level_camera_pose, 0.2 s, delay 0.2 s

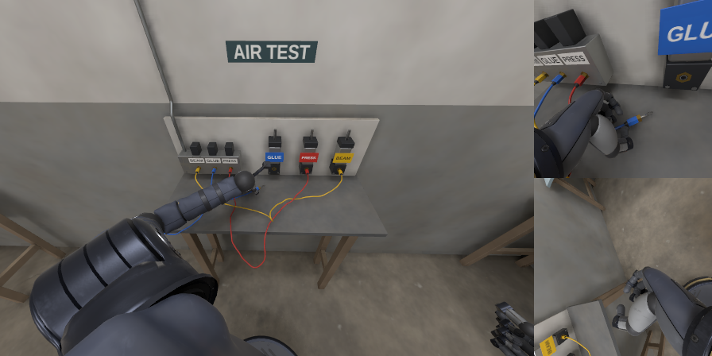R 483 458 99, -17 25 95, 56 82 -12, 13, tips 18 27 107, 18 67 107, 6 43 75, -10 40 66, -21 39 59. L -63 585 575, 31 93 21, 55 0 -83, 13, tips 17 -28 106, 18 -67 108, 7 -44 74, -10 -40 66, -21 -39 59. Base. Head 39 42. Camera 605, 0 67 74, 100 0 0
R621614275483525595556582488013t500500500i500500500m500500500r500500500l500500500 L484646394531593521555500417013t500500500i500500500m500500500r500500500l500500500 B500500500 E500500

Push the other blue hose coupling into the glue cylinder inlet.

R621614275483525595556582488014r500500499 L486648394531593521556500417013i499500500l501499500
